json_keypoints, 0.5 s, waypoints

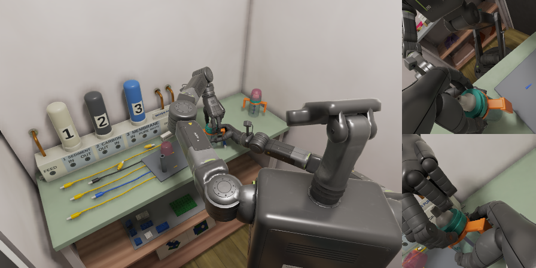R 521 330 917, -19 94 -30, 98 20 0, 51, tips 15 12 124, 21 77 125, 4 77 125, -12 76 121, -28 73 109. L 518 334 969, 0 -1 -100, 78 62 -1, 52, tips 15 -13 125, 24 -80 125, 6 -80 126, -11 -43 57, -22 -42 51. Base. Camera -383 198 1703, 75 15 -65, 19 -98 -1
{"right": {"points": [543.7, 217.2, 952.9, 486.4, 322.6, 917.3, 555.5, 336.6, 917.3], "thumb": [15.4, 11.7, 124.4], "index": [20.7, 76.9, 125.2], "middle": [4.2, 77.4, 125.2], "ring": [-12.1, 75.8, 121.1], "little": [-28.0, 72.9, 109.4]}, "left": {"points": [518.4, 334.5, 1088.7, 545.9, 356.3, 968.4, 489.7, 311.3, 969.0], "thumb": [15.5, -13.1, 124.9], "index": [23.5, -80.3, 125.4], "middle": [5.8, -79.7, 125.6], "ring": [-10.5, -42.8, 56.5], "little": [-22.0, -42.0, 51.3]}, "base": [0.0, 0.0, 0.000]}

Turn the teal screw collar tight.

{"right": {"points": [543.7, 217.3, 952.3, 493.6, 324.1, 916.8, 548.0, 335.1, 916.7], "thumb": [15.2, 36.7, 120.3], "index": [20.7, 65.8, 123.3], "middle": [4.2, 69.8, 123.2], "ring": [-12.0, 72.1, 120.7], "little": [-27.9, 72.7, 109.4]}, "left": {"points": [518.5, 333.6, 1091.8, 544.3, 363.3, 971.7, 491.7, 304.5, 971.8], "thumb": [15.6, -8.8, 124.4], "index": [23.7, -84.2, 125.5], "middle": [5.7, -83.4, 125.7], "ring": [-9.5, -42.8, 56.5], "little": [-21.7, -42.0, 51.3]}, "base": [-0.1, -0.1, 0.000]}
